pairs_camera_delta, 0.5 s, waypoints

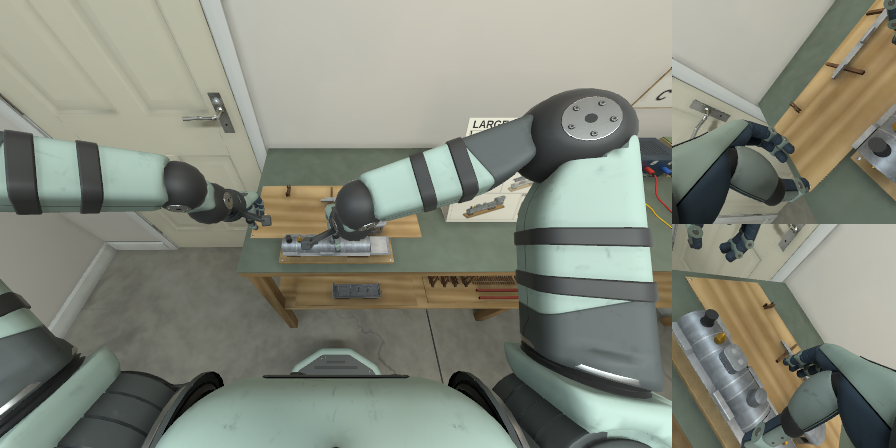R -6 18 575, -2 57 82, -21 -80 56, 81, tips 12 -10 103, 17 87 105, 4 90 106, -10 90 102. L -202 -12 581, -1 58 82, 1 82 -58, 30, tips 12 -18 105, 20 -61 105, 5 -60 105, -8 -34 55. Base. Head 0 55. Camera 1455, 0 -57 -82

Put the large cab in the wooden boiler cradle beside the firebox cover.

R: position x=+99 y=-66 z=+37 rotation rx=+0.0 ry=+2.8 rz=+2.1 grip=-10 thumb thumb_x=+0 thumb_y=+8 thumb_z=+2 index index_x=+1 index_y=-3 index_z=+1 middle middle_x=+0 middle_y=-8 middle_z=+0 ring ring_x=+0 ring_y=-7 ring_z=+0 | L: position x=+1 y=+0 z=+0 grip=+1 thumb thumb_x=+0 thumb_y=+0 thumb_z=+0 index index_x=+0 index_y=+0 index_z=+0 middle middle_x=+0 middle_y=+0 middle_z=+0 ring ring_x=+0 ring_y=+0 ring_z=+0 | base forward=+0 left=+0 turn_left=+0.0
